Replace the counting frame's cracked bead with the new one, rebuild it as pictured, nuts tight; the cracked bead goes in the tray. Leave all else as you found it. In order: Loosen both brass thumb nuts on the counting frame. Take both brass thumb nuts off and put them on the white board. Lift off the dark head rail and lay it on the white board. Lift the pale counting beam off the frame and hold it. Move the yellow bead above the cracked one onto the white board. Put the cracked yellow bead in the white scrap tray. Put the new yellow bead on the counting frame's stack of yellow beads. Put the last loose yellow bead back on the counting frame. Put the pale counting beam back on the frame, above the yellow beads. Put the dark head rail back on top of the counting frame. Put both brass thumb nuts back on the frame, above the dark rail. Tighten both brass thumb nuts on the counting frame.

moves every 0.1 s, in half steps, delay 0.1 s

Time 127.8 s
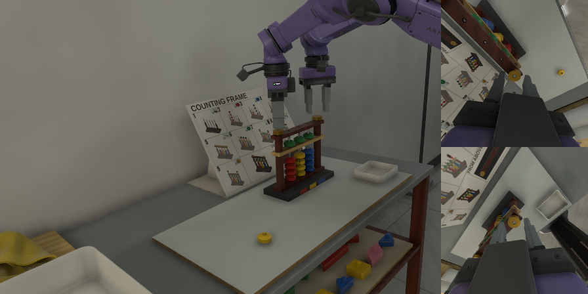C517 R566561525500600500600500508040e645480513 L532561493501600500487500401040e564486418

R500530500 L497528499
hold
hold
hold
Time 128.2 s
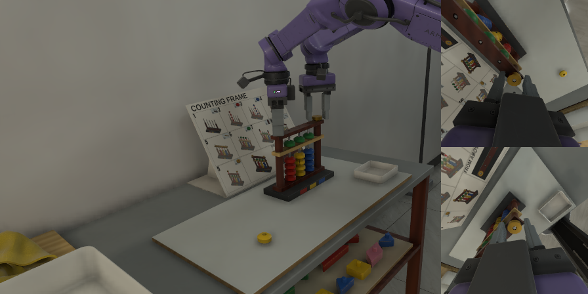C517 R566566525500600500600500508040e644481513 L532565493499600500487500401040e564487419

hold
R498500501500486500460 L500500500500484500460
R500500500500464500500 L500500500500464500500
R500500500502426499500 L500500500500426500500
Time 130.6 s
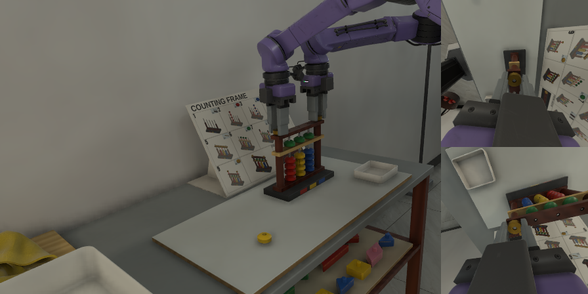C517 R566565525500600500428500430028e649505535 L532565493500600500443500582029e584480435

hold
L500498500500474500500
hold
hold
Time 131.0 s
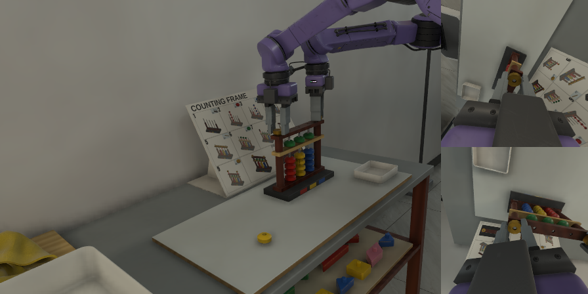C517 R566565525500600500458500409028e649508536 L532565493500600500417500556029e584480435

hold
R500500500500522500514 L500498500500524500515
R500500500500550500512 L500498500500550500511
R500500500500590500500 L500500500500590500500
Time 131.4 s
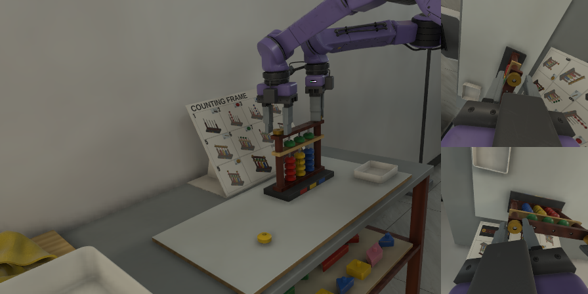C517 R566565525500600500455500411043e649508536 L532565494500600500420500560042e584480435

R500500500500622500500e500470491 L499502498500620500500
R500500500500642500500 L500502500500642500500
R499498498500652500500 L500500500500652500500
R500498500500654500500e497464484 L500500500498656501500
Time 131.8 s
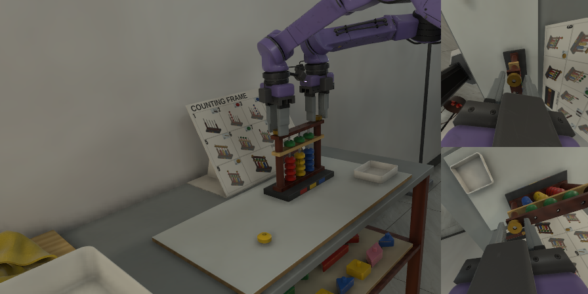C517 R566566525500600500411500454040e649504535 L532565493500600500470500595040e581480433

R500498500500656500500 L500498500498656501500
R500500500500656500500 L500498500500656500500
R500500500500658500500e496462478 L500500500500656500500e458512467
R500500500500658500500 L500500500500656500500
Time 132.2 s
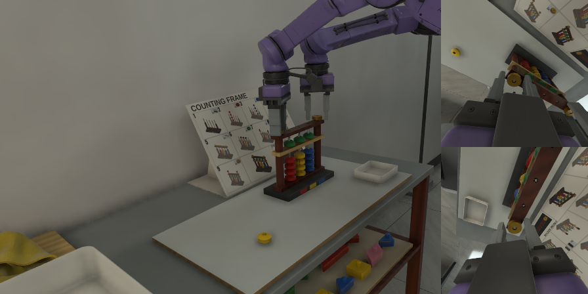C517 R566565525500600500406500535040e648498532 L532565494500600500550500586040e576480428

R500498500500656500500 L500500500500656500500
R500498500500656500500e495464471 L500500500498656501500
R501498502500656500500 L500500500498656501500
R500498500500656500500 L500498500498656501500
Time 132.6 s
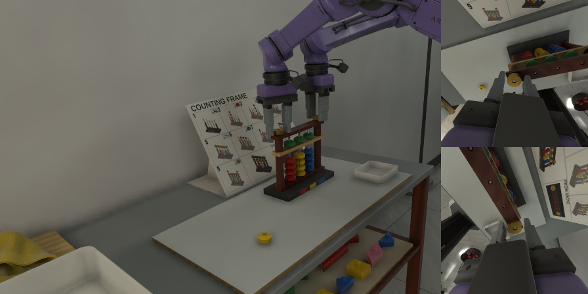C517 R565565525500600501463499593040e647492527 L532565494499600500598501520040e570483424

R500500500500656500500e493470466 L500500500499656498500
R500500500501656502500 L500498500499656498500
R500500500501656502500 L499500498500656500500e465532472
R501498502501656502500 L500500500500656500500
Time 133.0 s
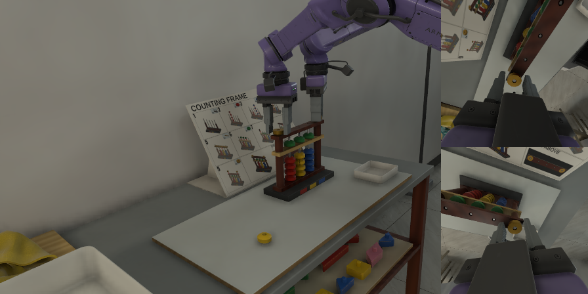C517 R565565525500600501544499590040e646487522 L532565494500600500581500441040e565487420

R501498502498658501500 L500500500500656500500
R500498500498658501500e489478459 L500500500500656500500
R500498500498656501500 L500500500500656500500
R500500500500656500500 L500500500500656500500
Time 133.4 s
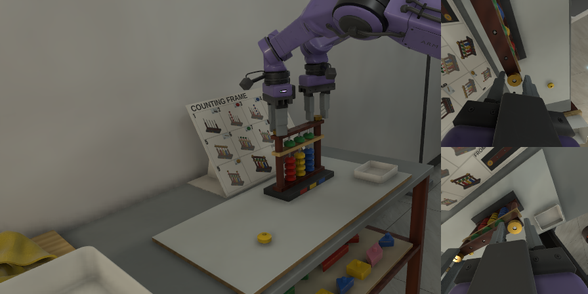C517 R566565525500600500596500526040e644483515 L532565493500600500510500401040e560492417

R500500500500656500500 L500500500500656500500e477538484
R500500500500656500500 L500498500500656500500
R500498500501648502500 L500500500500648500500
R500498500501610502500 L500500500500610500500
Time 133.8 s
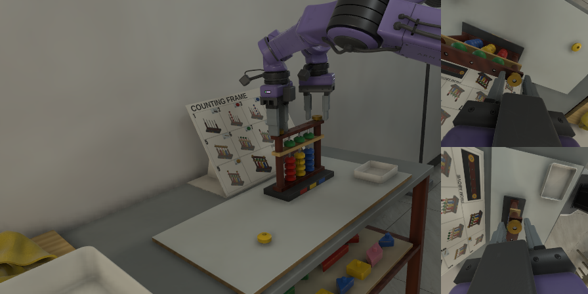C517 R566565525500600500584500446040e642480508 L532565493500600500433500426040e557497414

L500500500500566500500
hold
R500500500500508500500
hold
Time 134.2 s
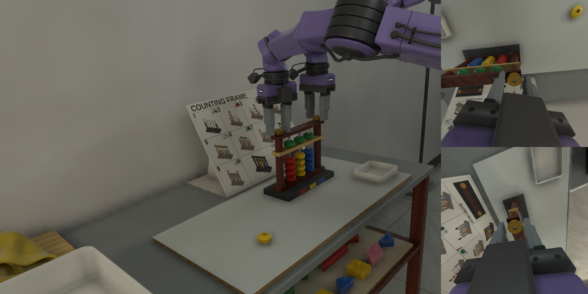C517 R566565525500600500559501419040e641479504 L532565493500600500410500456040e555500414

hold
hold
R500500500500476500460e505502515 L500500500500476500460
R502500499500448500500 L500500500500448500500
R500500500500410500500 L500500500500408500500e508482503
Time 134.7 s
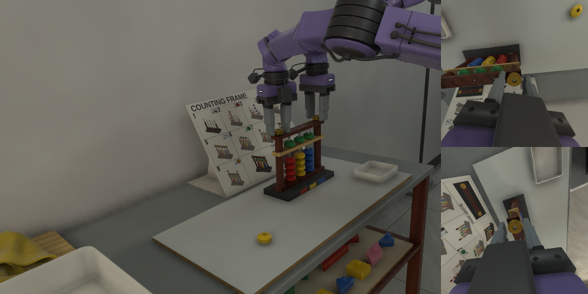C517 R565565525500600501560501420027e641479504 L532565493500600500411500455029e555500414

R501500502500380500500 L500500500500378500500
R501500502500358500500 L500500500501358502500
R500500500500348500500 L500500500500348500500
R500500500499344498500e514520549 L500500500500344500500e521468512
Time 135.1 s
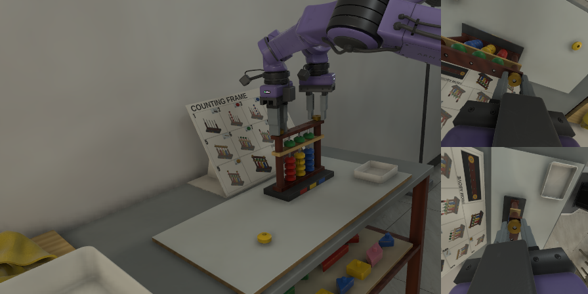C517 R566565525500600501593501463027e643480509 L532565493500600500448500415028e557496415

R500500500499344498500 L500500500500344500500
R500500500501344497500 L500500500500344500500
R500500500502344499500e513528547 L500500500500344500500
R500500500502344499500 L500500500500344500500
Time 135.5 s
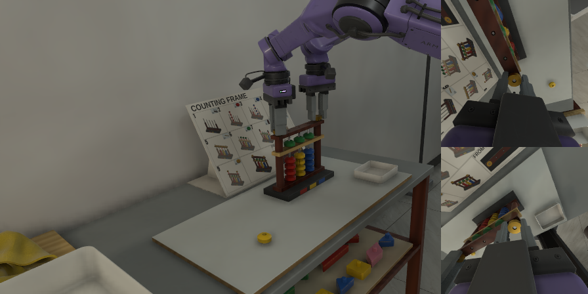C517 R566565525500600500590500544027e645483516 L532565493500600500528500404028e560491417

R500500500500344500500 L500500500500344500500
R500500500499344498500 L500498500500344500500e531472523
R500500500502344499500 L500498500500344500500
R500500500502344499500e506536537 L500498500500342500500
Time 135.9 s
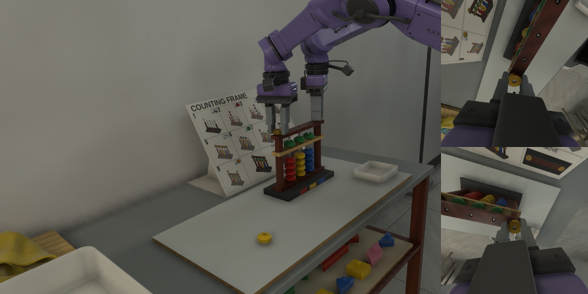C517 R566565525499600500528500596027e647487523 L532565493500600500590500456027e565486420

R500500500502344499500 L500498500500342500500
R500500500502342499500 L500498500500342500500
R500500500500342500500e505540529 L500498500500344500500
R500500500500342500500 L500498500500344500500
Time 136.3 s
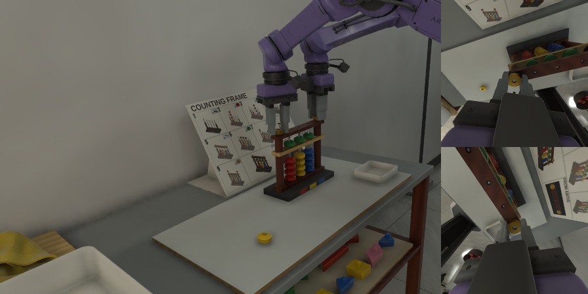C517 R566565525500600500448500585027e648493528 L532565493500600500593500538027e570482424

R500500500500344500500 L500498500500344500500
R500500500500344500500e504542522 L500498500500344500500e534490526
R500500500500344500500 L500498500500344500500
R500500500500344500500 L500498500500344500500
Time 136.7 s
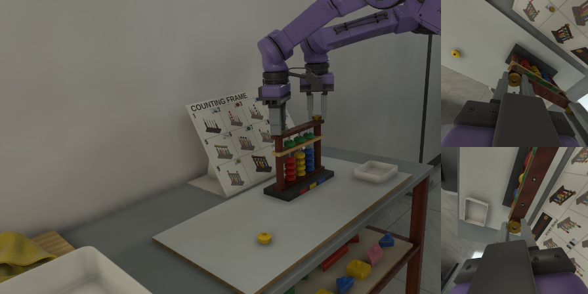C517 R566565525500600500402500518027e649498532 L532565493500600500534500594027e576480429

R500500500502344499500e501544517 L500498500501344502500
R500500500502344499500 L500498500501342502500
R500500500502352499500 L500498500501350502500
R500500500502390499500 L500498500501390502500
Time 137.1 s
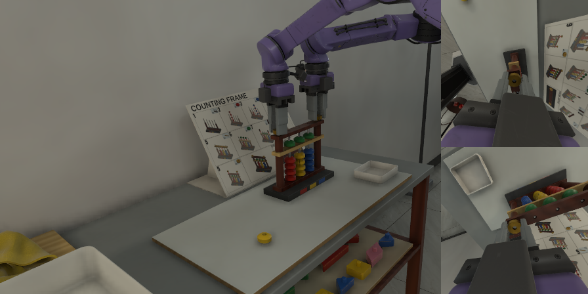C517 R566565525500600500421500439027e649505535 L532565493500600500453500588027e581480433

L500498500501436502500
R500500500500472500500
hold
hold
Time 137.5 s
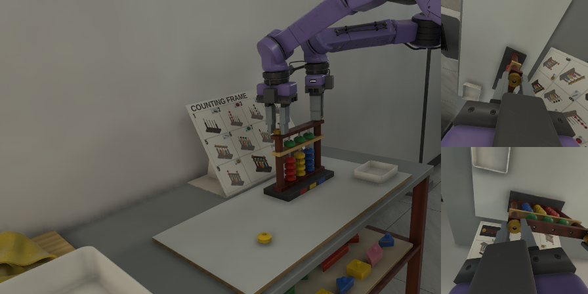C517 R565565525500600500458500409027e649508536 L532565493500600500418500557027e584480435

hold
R500500500500524500515 L500498500500524500515
R500500500500552500513e501490497 L500498500500550500513
R500500500500590500500 L500500500500590500500
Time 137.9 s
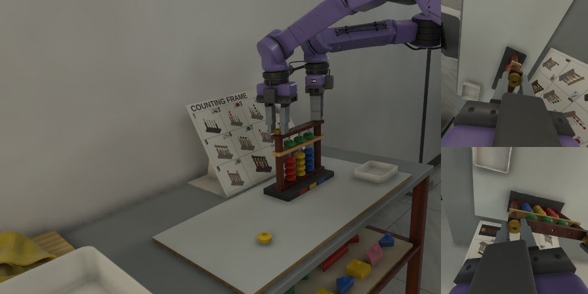C517 R565565525500600500458500409036e649508536 L532565493500600500418500557036e584480435

R500500500500620500500e500472491 L500500500500620500500
R500500500500642500500 L500500500500642500500
R500498500500652500500e498464486 L500500500500652500500
R502498499500656500500 L500500500500656500500
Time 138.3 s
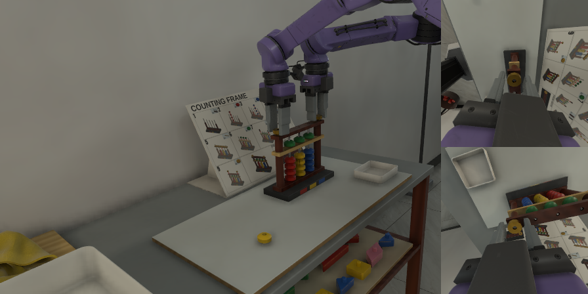C517 R565565525500600500416500445040e649504535 L532565493500600500460500592040e581480433

R502498499500656500500 L500500500500656500500e460506468
R500500500500656500500 L500500500500656500500
R500500500500656500500e496464478 L500500500500656500500
R500498500500656500500 L500500500500656500500
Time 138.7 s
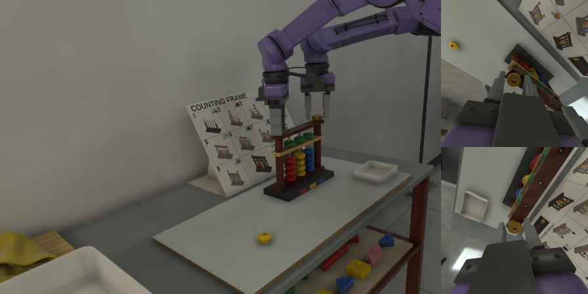C517 R566565525500600500403500525040e648498532 L532565494500600500541500591040e575481428

R500498500498656501500 L500498500500656500500
R500498500498658501500e494466474 L500498500500656500500
R500500500498658501500 L500498500500656500500
R500500500500658500500 L500500500500656500500e463526473
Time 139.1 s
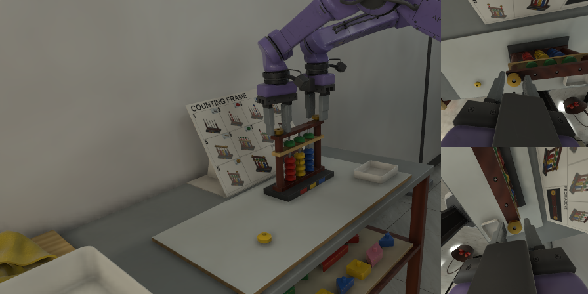C517 R566565525500600500454500589040e648492528 L532565494500600500595500531040e570483424

R500500500500656500500 L500502500500656500500
R500498500500656500500 L500500500500656500500
R500498500500656500500e491472462 L499500498500656500500
R501498502500656500500 L500498500500656500500
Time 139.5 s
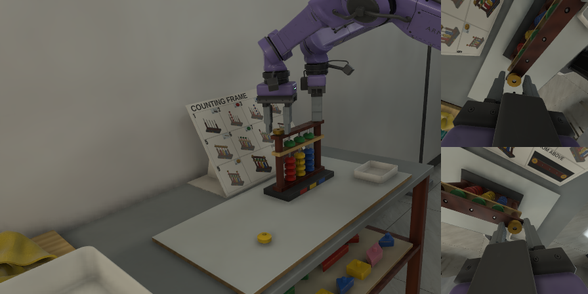C517 R565565525500600500535500594040e646487522 L532565493500600500586500450040e564487420

R501498502500656500500 L500500500501656502500
R500500500500656500500 L500500500500656500500e473534480
R500498500501656502500 L500500500500656500500
R500500500501656502500e488482457 L500500500500656500500
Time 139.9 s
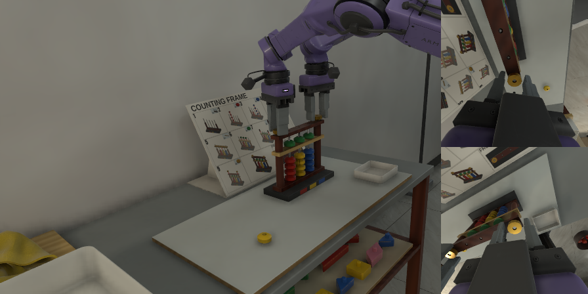C517 R566565525500600500593500537040e644483516 L532565494500600500521500402040e560491417

R500500500501656502500 L500500500500656500500
R500500500498656501500 L500500500500656500500
R500498500498648501500 L500500500500650500500e481536489
R500498500500610500500 L499500498500610500500
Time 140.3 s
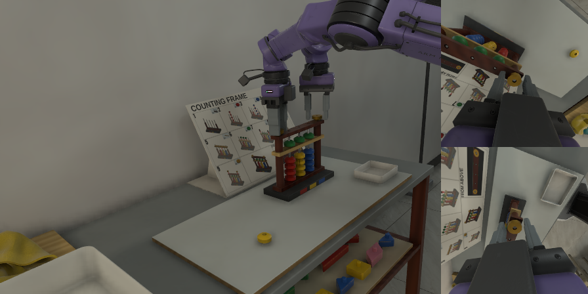C517 R566565525500600500590500456040e642480509 L532565494500600500441500419040e557497415

R500498500500564500500 L499500498500564500500
hold
hold
R501500502500502500500
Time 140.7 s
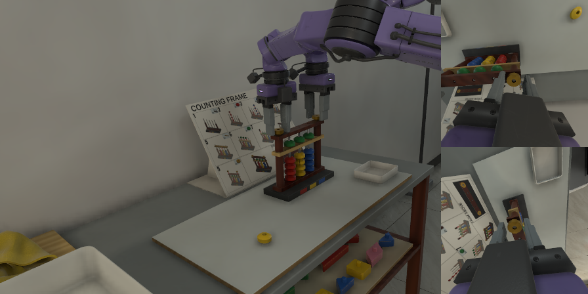C517 R565565525500600500559500419040e641479504 L532565493500600500410500455040e555500413

hold
hold
R502500499500476500460 L500498500500476500460
R502500499500450500500 L500498500500450500500
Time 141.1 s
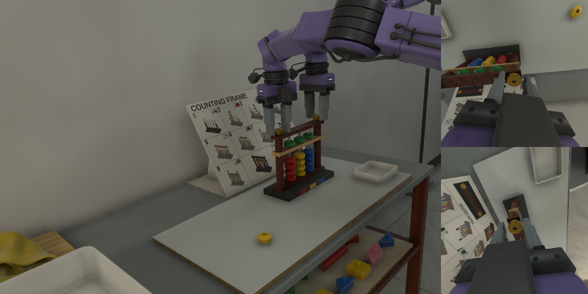C517 R565565525500600500558500419039e641479504 L532565493500600500410500456034e555500413

R500500500500410500500 L500498500501410502500
R500500500500378500500e512508541 L500498500501380502500e512474507
R500500500500356500500 L500498500501358502500
R500500500500348500500 L500498500500348500500
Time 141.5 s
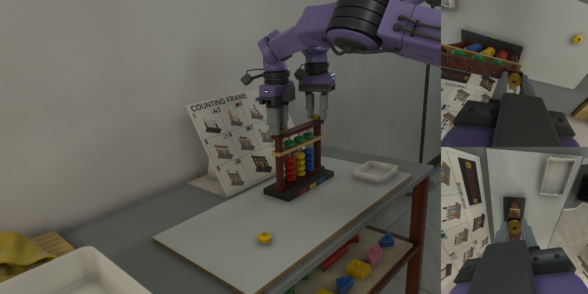C517 R566565525500600500589500454029e642480507 L532565493500600500439500420029e556497414

R500500500500346500500 L500498500500344500500
R500500500500344500500e515522550 L500498500500344500500
R500500500500344500500 L500498500501344502500
R500500500500344500500 L500498500501344502500e526470517
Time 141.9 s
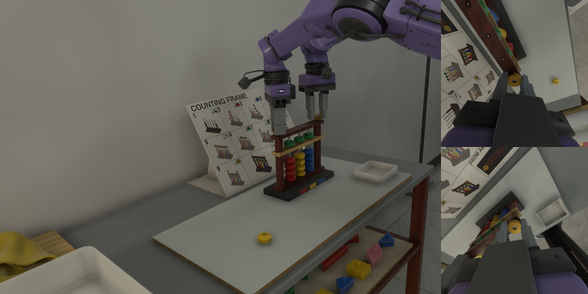C517 R565565525500600501594500534029e644482514 L532565493500600500517500402029e559492416

R500500500499344498500 L500498500501344502500
R500500500499344498500 L500498500501342502500
R500500500501344497500e508534540 L500498500501342502500
R500500500500344500500 L500498500501342502500
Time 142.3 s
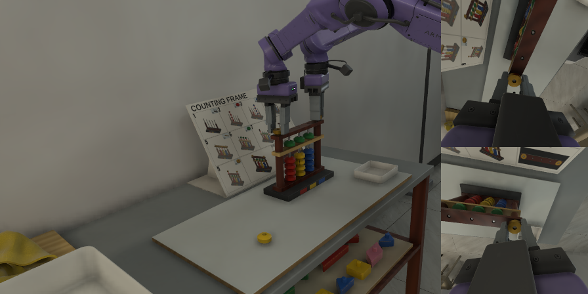C517 R565565525500600500538500593029e646486521 L532565493500600500585500447029e564488419

R500500500500344500500 L500498500501344502500
R500500500500344500500 L500498500501344502500e533478524
R500500500500344500500 L500498500501344502500
R500500500500342500500e507540530 L500498500501344502500
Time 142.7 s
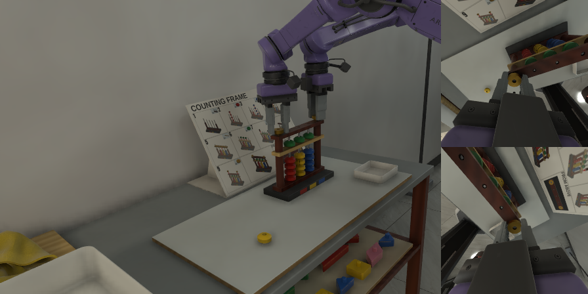C517 R565565525500600500457500590029e647491527 L532565493500600500596500528029e569483423

R500500500500342500500 L500498500500344500500
R500500500500342500500 L500498500500344500500
R500500500500344500500e505544524 L500498500500344500500
R500500500500344500500 L500498500500344500500
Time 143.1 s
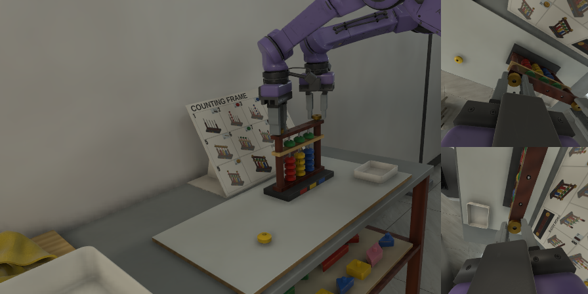C517 R565565525500600500404500528029e648497531 L532565493500600500544500590029e574481427

R500500500500344500500 L500498500500342500500
R500500500500344500500 L500498500501342502500
R500500500500344500500e502540514 L500498500501342502500
R500500500500352500500 L500498500501352502500
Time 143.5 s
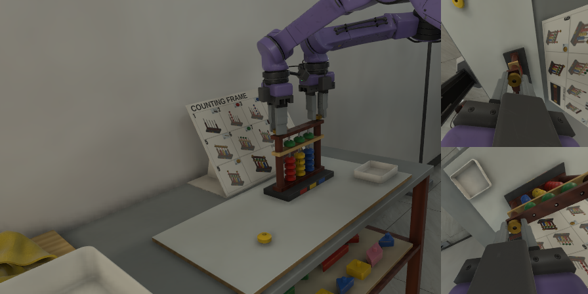C517 R565565525500600500415500447029e649503534 L532565493500600500462500593029e580480432

R500500500500390500500 L500498500501390502500
R500500500500436500500
hold
hold
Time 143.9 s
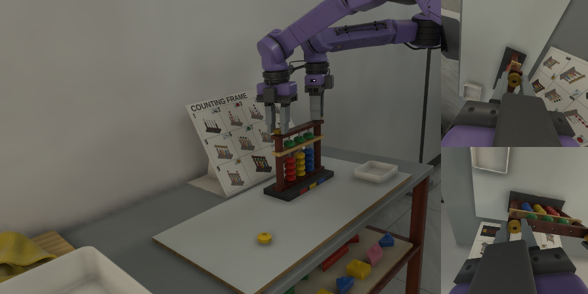C517 R565565525500600500457500410029e649508536 L532565493500600500418500557029e585480435

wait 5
L501496502
hold
hold
R500500500500522500514 L501496502500522500515
R500500500500550500512e501490497 L501496502500550500512
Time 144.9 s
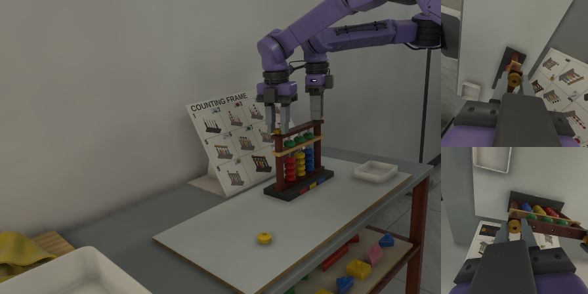C517 R565565525500600500458500409031e649508536 L532565493500600500417500556031e585480435

R500500500500590500500 L500498500500590500500
R500500500500620500500e501474493 L499502498500620500500
R499500498500642500500 L499502498500642500500
R502498499500652500500 L499500498500652500500e460502468
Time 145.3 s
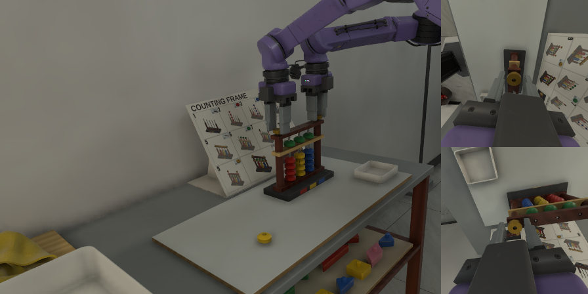C517 R565565525500600500422500437041e649505535 L532564494500600500451500587041e583480434

R502498499500656500500 L500500500500656500500
R501498502500656500500e499464483 L500498500500656500500
R500498500500656500500 L500500500498656501500
R500500500500656500500 L500500500498656501500
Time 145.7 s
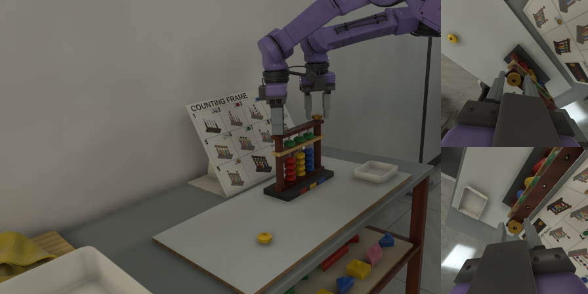C517 R566565525500600500401500515041e649499533 L532564494500600500531500595041e577480429

R500500500500656500500e495464476 L500500500498656501500
R500500500500656500500 L500498500500656500500
R500498500500656500500 L500498500500656500500
R500498500498656501500e494466469 L502500499500656500500e460522470
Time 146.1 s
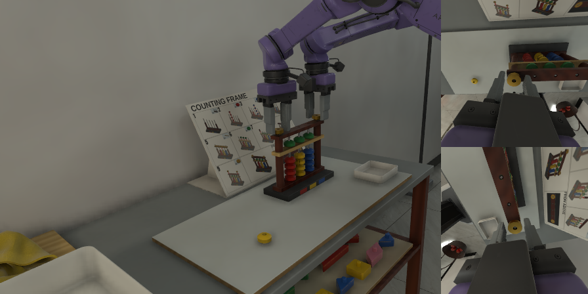C517 R566565525500600500445500583041e648494529 L532564494499600500592500540041e571482425

R500498500498656501500 L500500500500656500500
R501500502500656500500 L499500498500656500500
R501500502500658500500e492470464 L499500498498656501500
R500498500500658500500 L500500500498656501500
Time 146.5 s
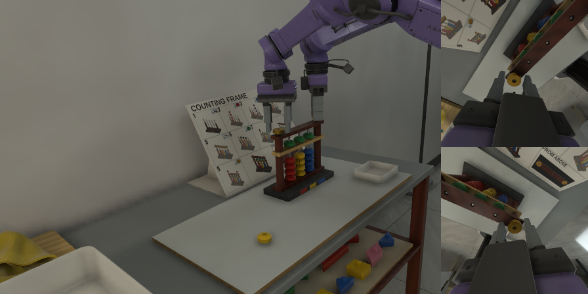C517 R566565525500600500525500597041e647488524 L532564494500600500591500459041e566485420

R500498500501656502500 L500500500498656501500
R500498500500656500500 L500500500500656500500
R500500500500656500500e489478459 L500500500500656500500e471536481
R500498500498656501500 L500500500500656500500
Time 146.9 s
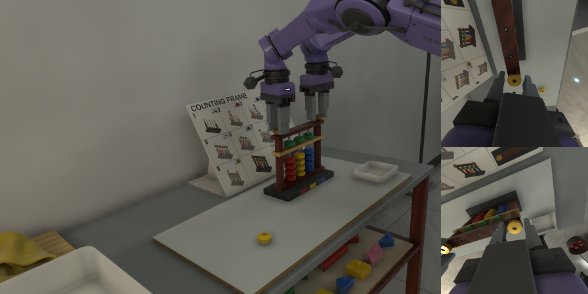C517 R566565525500600500589500546041e645484517 L532564494500600500531500405041e561490417

R500500500501656502500 L500500500500656500500
R501500502501656502500 L500500500500656500500
R500500500500656500500 L500498500500656500500e479538488
R500498500500648500500 L500500500500650500500
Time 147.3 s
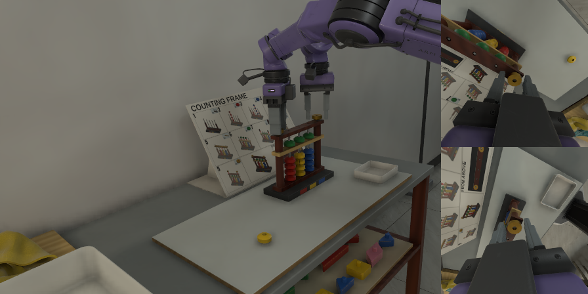C517 R566565525500600501594500465041e643481510 L532564494500600500450500413041e557495415

R500498500500610500500 L500500500500610500500
R500498500501564502500 L500500500500564500500
hold
R500500500500508500500
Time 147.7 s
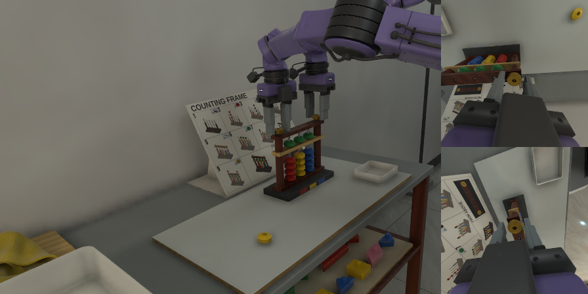C517 R565565525500600501560500420041e641479504 L532564493500600500411500455041e555500413

R500500500500502500500 L500500500
hold
R500500500500496500460 L500500500500496500460
R502500499500476500500e505500515 L500500500500476500500
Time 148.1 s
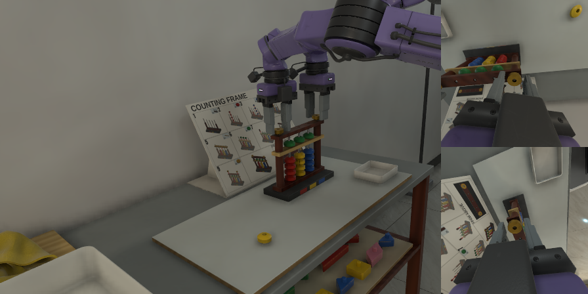C517 R565565525500600500558501419040e641479504 L532564493500600500410500456041e555500413

R502500499500450500500 L500498500500450500500
R502500499500412500500 L500498500500412500500
R502500499500380500500 L500498500500380500500e513474509
R500498500500358500500 L500498500500358500500
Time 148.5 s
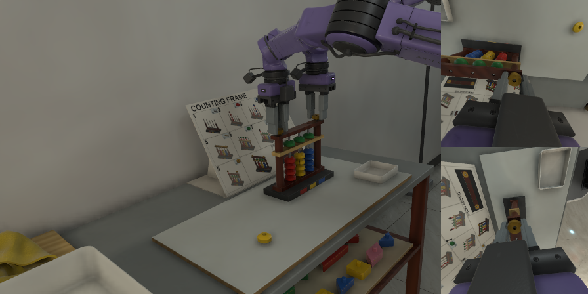C517 R565565525500600501579501438028e642479506 L532564493500600500426500433029e556498414

R500498500500348500500 L500498500500348500500
R500498500499344498500e514520549 L500498500501344502500
R500498500499344498500 L500498500501344502500
R500498500500344500500 L500498500501344502500e523470516
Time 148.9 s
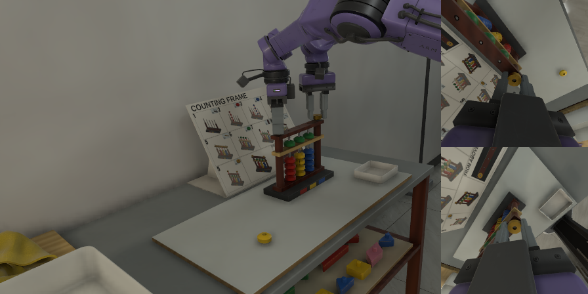C517 R565565525500600501599500514028e644481513 L532564493500600500497500400029e559493416

R500498500500344500500 L500498500500344500500
R500498500500344500500 L501498502500344500500
R500498500500344500500e510532544 L501498502500344500500
R500498500502344499500 L501498502501344502500
